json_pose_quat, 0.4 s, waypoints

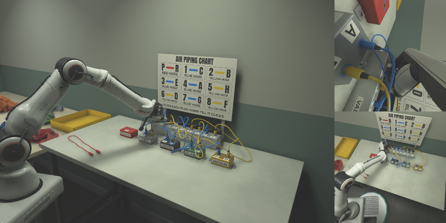R 801 -397 93, 62 -61 -49, 70 71 1, 0, tips 25 51 154, 26 79 157, 9 64 89, -14 62 79, -32 59 72. Base. Camera -599 -744 596, 93 22 -30, 24 -97 1
{"arm": {"position": [0.801, -0.397, 0.093], "rotation": [0.470, 0.331, 0.796, -0.189], "gripper": 0.000, "thumb": [0.025, 0.051, 0.154], "index": [0.026, 0.079, 0.157], "middle": [0.009, 0.064, 0.089], "ring": [-0.014, 0.062, 0.079], "little": [-0.032, 0.059, 0.072]}, "base": [0.000, 0.000, 0.000]}

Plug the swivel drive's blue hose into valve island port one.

{"arm": {"position": [0.800, -0.398, 0.092], "thumb": [0.027, 0.067, 0.146], "index": [0.029, 0.063, 0.148], "ring": [-0.014, 0.061, 0.078], "little": [-0.031, 0.059, 0.073]}}
